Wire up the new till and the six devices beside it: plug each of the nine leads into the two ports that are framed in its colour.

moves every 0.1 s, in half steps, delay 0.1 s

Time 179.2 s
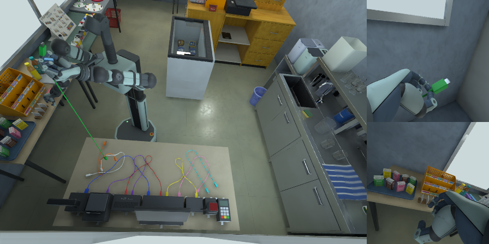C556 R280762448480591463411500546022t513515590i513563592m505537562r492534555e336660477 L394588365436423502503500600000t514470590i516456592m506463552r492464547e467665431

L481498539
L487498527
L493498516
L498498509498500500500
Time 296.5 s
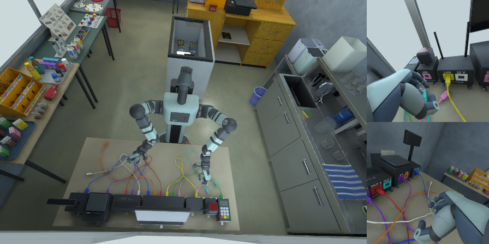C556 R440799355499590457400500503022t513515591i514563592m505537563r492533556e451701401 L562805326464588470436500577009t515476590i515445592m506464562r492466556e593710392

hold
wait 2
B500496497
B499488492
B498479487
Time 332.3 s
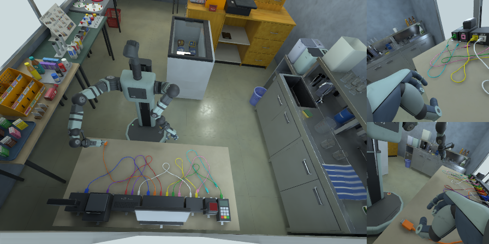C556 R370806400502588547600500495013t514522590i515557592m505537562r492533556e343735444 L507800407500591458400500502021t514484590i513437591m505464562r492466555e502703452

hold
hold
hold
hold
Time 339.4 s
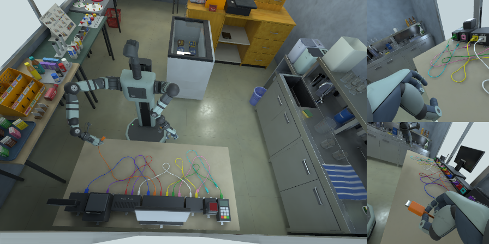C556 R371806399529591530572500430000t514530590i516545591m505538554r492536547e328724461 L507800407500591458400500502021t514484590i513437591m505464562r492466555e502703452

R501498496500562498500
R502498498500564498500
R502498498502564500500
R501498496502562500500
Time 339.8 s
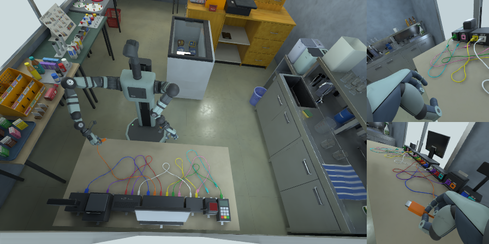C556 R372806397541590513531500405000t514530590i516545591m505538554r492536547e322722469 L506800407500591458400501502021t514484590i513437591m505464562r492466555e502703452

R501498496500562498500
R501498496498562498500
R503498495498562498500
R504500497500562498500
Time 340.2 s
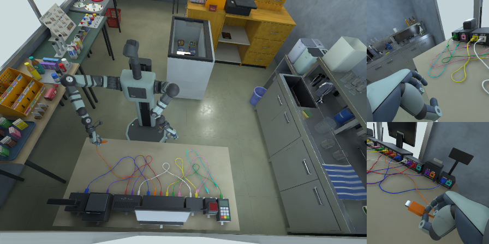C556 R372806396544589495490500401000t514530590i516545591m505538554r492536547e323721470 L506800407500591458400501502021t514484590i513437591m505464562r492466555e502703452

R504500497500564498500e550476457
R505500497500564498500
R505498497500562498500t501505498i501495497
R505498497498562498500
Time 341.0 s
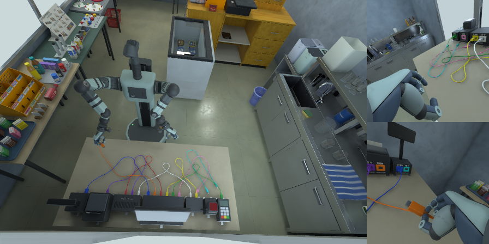C556 R373806392521588457410500456000t514530590i516545591m505538553r492536547e363712447 L507800407500591458400500502021t514484590i513437591m505464562r492466555e502703452

R503500495498558500500t502508497i502492496r500501499
R504500497498548500500t501505498i500495497
R502498500498534498500t501504498i501495498e547512488
R500498500498522500500
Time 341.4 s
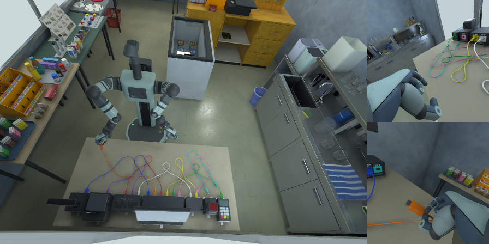C556 R373806390502587451400500496000t514530590i516544592m505538553r492537547e376715443 L507800407500591458400500502021t514484590i513437591m505464562r492466555e502703452

R498498500t501505498r500499501
R498500500500502500500m500500501
hold
hold
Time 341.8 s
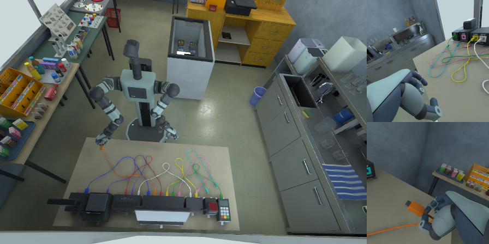C556 R373806390499587450400500502000t514530590i516544592m505538553r492536547e378716442 L507800407500591458400500502021t514484590i513437591m505464562r492466555e502703452

hold
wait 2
R496498503
hold
hold
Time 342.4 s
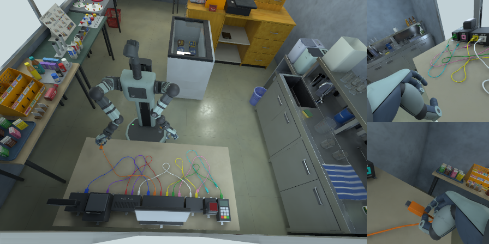C556 R373806390499587450400500502000t514530590i516544592m505538553r492536547e378716442 L507800407499591458400500502021t514484590i513437591m505464562r492466555e502703452

hold
B502501500
R500500502 B509503500
B519506499
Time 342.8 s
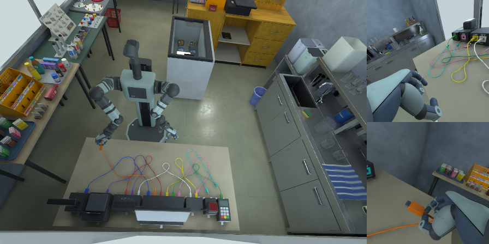C556 R373806389499586450400500502000t514530590i516544592m505538553r492536547e378716441 L507799406500590457400501502021t514484590i513437591m505464562r492466555e502703450

B528509499
B537512499
B543515499
B547516499
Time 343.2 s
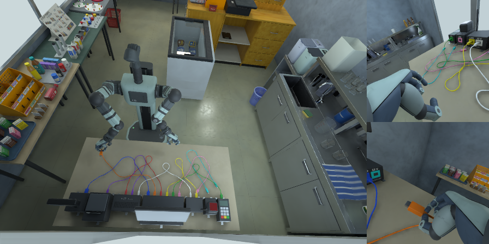C556 R377807373499587450400500503000t514530590i516544592m505538553r492536547e383716425 L511800389499591458400501502021t514484590i513437591m505464562r492466555e507704434

B549516499
B550516499
B548516499
B544515499
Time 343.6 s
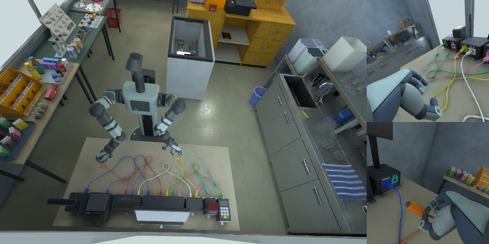C556 R384806351498587450400500503000t514530591i516544592m505538553r492536547e389716404 L518800367499591458400500503021t514484590i513437591m505464562r492466555e513703412

B538513499
B532511499
B523508500
B514505500
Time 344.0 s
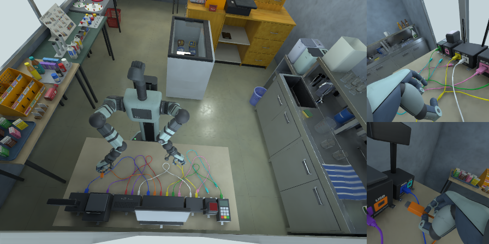C556 R388806336498587450400500503000t514530591i516544592m505538553r492536547e394715389 L522800352499591458400500503021t514484590i513437591m505464562r492466555e518703397

hold
hold
B500500500
hold
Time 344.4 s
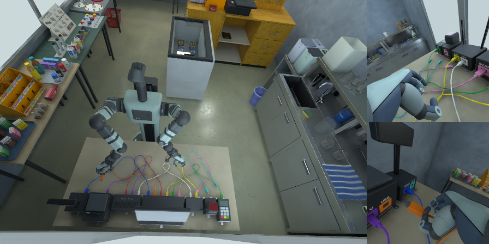C556 R388806336498586450400500503000t514530591i516544592m505538553r492536547e394715388 L522799352499591457400500503021t514484590i513437591m505464562r492466555e518703396

hold
R501510496502502500500
R500516498504504501500e519512492
R497530496509508502500e534522489
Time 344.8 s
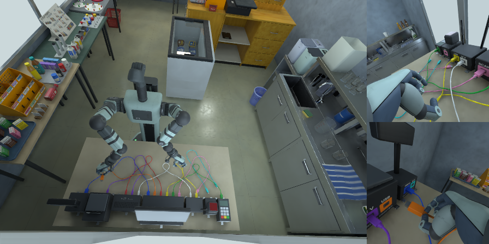C556 R389808334497587452400499505000t514530591i516544592m505538553r492536547e396717387 L523800351499591458400500503021t514484590i513437591m505464562r492466555e518703396

R496542491511512502500
R497550486511514502500
R494550483511514502500
R496540482509510502500
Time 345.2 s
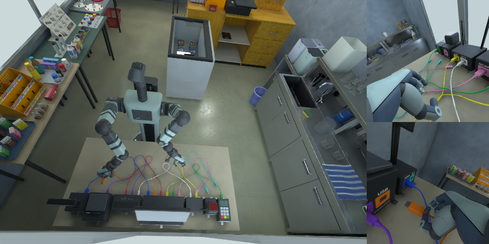C556 R388819331491591460401497514000t514530591i516544592m505538553r492536547e402727382 L523800351499591458400500503021t514484590i513437591m505464562r492466555e518703396

R497528484506506501500
R497514486
R497504486
R498500488
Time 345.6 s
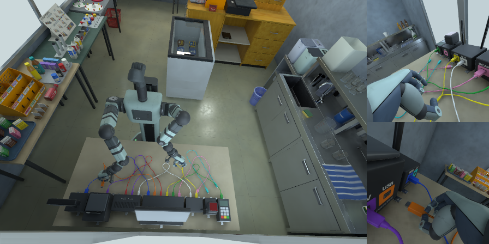C556 R387823328490592463402496517000t514530591i516544592m505538553r492536547e404733381 L523800351499591458400500503021t514484590i513437591m505464562r492466555e518703396

R500498492
R499498494
hold
hold
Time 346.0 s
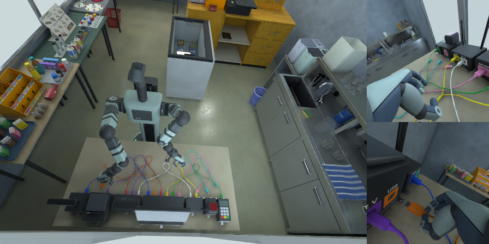C556 R387823326490592463402496517000t514530591i516544592m505538553r492536547e405734381 L523800351499591458400500503021t514484590i513437591m505464562r492466555e518703396

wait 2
R499498496498500500500
R500498492
R501498485496498501500
R500498482492496500500
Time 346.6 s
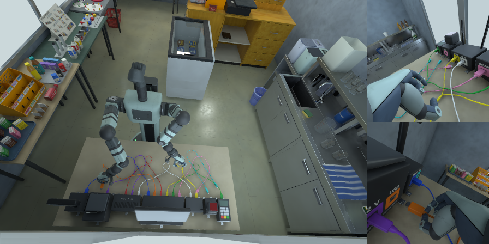C556 R387823324490592462402496517000t514530591i516544592m505538553r492536547e405735380 L523800351499591458400500503021t514484590i513437591m505464562r492466555e518703396

R500498482
R499498484496498499500
R500498490
R499498496
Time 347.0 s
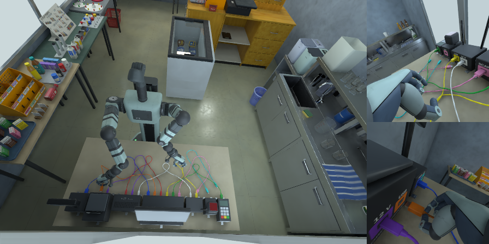C556 R388823320491590458401497515000t514530591i516544592m505538553r492536547e406736380 L523800351499591458400500503021t514484590i513437591m505464562r492466555e518703396

hold
hold
hold
R500500500
R500500498
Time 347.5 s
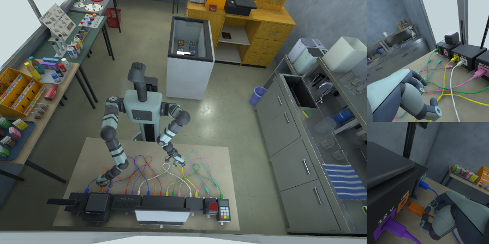C556 R388823319491590458401497515000t514530591i516544592m505538553r492536547e406736380 L523800351499591458400500503021t514484590i513437591m505464562r492466555e518703396

R499500496
R499498494
R499498494
R498498492
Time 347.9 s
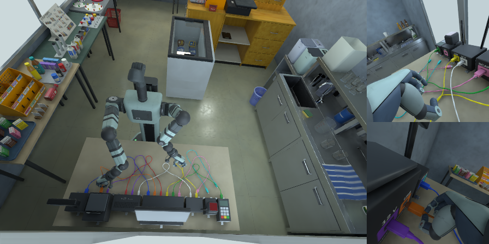C556 R388823318491590458401497515000t514530591i516544592m505538553r492536547e407738380 L523800351499591458400500503021t514484590i513437591m505464562r492466555e518703396

R498498492498496498500
R501498494498490498500
R499498494t502507497i501493496
Rt502508496m500500499
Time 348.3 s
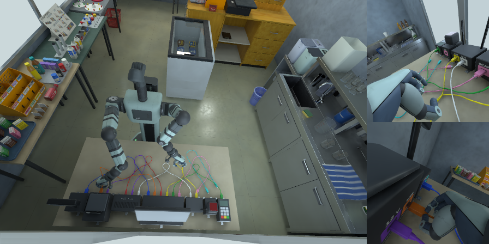C556 R388823317493590457401498511000t513530590i516545592m505538553r492536547e406737380 L523800351499591458400500503021t514484590i513437591m505464562r492466555e518703396

R501498496498498500500t502509496i502492495
Rt502510495i502491494r500501499
Ri502490494
hold
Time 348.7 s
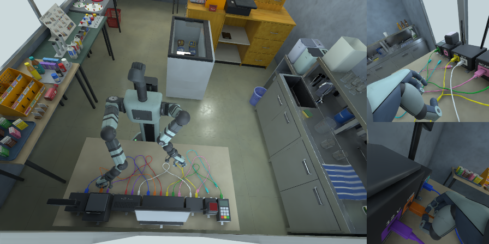C556 R388823316493590456401498510000t513530590i516545592m505538553r492536547e406737380 L523800351499591458400500503021t514484590i513437591m505464562r492466555e518703396

R499498496t503512494i503489493
R500498492t503514492i503487491
R501498487
R503498485
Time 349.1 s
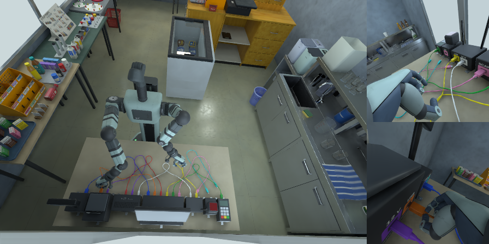C556 R388823316493590457401498510000t513531590i516545592m505537553r492537547e406738380 L523800351499591458400500503021t514484590i513437591m505464562r492466555e518703396

R502498481
R503498483
R504496481
hold
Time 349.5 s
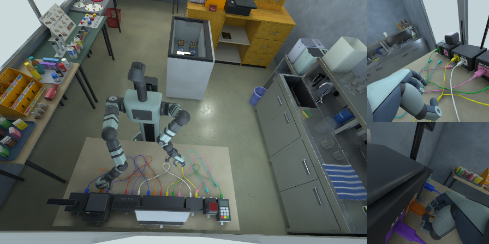C556 R388823315493590457401498511000t513531590i516545592m505538553r492537547e407740380 L522800351499591458400500503021t514484590i513437591m505464562r492466555e518703396

hold
hold
R500498492
R498498500
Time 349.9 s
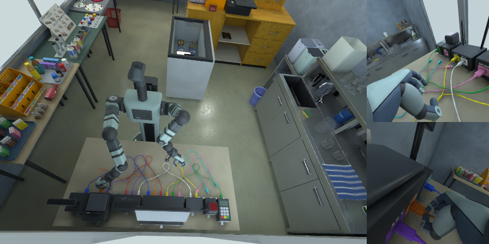C556 R388823315493590457401497511000t513531590i516545591m505537553r492537547e407739380 L522800351499591458400500503021t514484590i513437591m505464562r492466555e518704395

R498498502t503509495i502491494m500500502r500499502
Rt502501499i500501499m500499506r500499504
Rt501495500i499508500r500498507
Rt502494501i499509501m500500507r500499506
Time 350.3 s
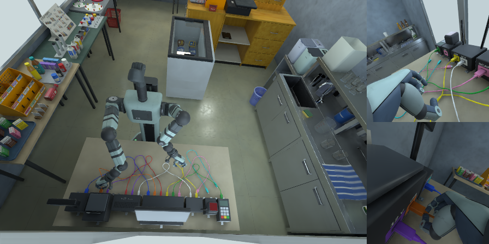C556 R388823315493590456401498510000t514531590i516546591m505537556r492536549e406738380 L523800351499591458400500503021t514484590i513437591m505464562r492466555e518703396

Rt501493501i499509500m500500505
Ri499504500r500499503
Rt502495501i500501500
Ri500499500 L500500500t500498500i500502500
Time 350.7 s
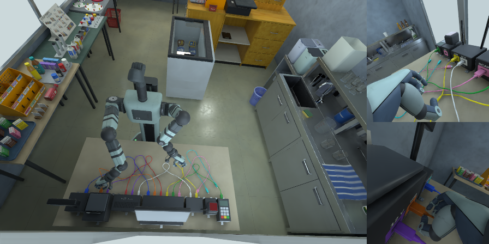C556 R388823315494590456401498510008t514525590i514555591m505536562r492534555e406738380 L523800351499591458400500503021t514484590i513437591m505464562r492466555e518703396

R501492504t502497501 L498502490500492500500t501495500i501505500
R500482510t500501500i500499500 L496504478498482500500
R500466518t499502500 L489508457496470499500i500505500e443520469
R500452531t499499500i500503500 L485512440496460499500t500498500i500505500e424536459
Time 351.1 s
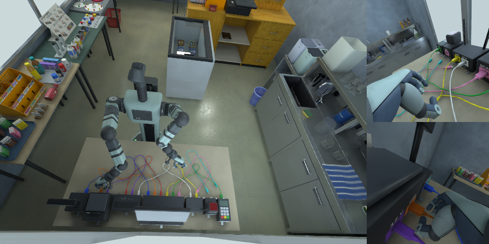C556 R388821315494590456401498510011t516522591i515554592m505536562r492534556e406736380 L522801348502590457400500496016t514481590i514441591m505464562r492466555e516705394

R494444548t498495500i499507500 L483512430496454499500e421552455
R487442564t499492500i499509500 L486512433496454499500t500498500e422558461
R475448575502496498500i499506500 L490510451496466499500i500501500e439552470
R460456584 L494504471496480499500t500498499i501504499
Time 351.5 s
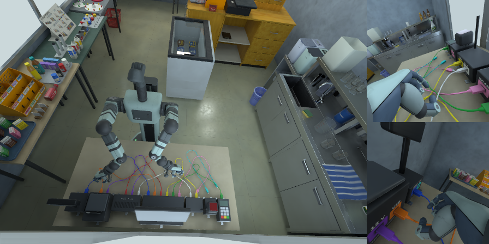C556 R386808327494589456400498509019t514518591i514562592m505536562r492534556e397717387 L520804332518589458408500461011t514478591i514445592m505464562r492466555e496717384

R451466590502496500500 L498500488496490499500t500501500i500500501
R449472588504494499500 Lt500499499i500501499
R451476580 L500498502t500499500i499498500
R457480568502496500500 Li500499500
